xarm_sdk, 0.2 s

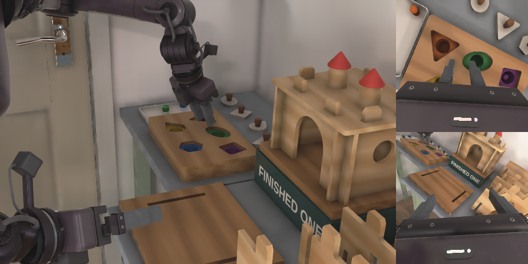R 391 -86 188, 44 85 -30, 86 -29 43, 110. L 375 530 66, 23 31 -92, 82 -57 0, 29. Base. Camera 631 -692 629, -20 88 -43, 97 22 1
right.set_servo_cartesian([390.9, -85.8, 187.8, 124.9, -58.6, 121.7])
right.set_gripper_position(850)
left.set_servo_cartesian([375.2, 529.9, 66.4, 179.7, -22.8, 55.1])
left.set_gripper_position(227)
base.move(0.0, 0.0, 0.0)

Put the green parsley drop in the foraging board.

right.set_servo_cartesian([390.9, -85.9, 187.8, 124.8, -58.6, 121.8])
left.set_servo_cartesian([339.5, 565.8, 66.6, 179.7, -23.3, 58.7])
base.move(-0.1, 0.0, 0.0)
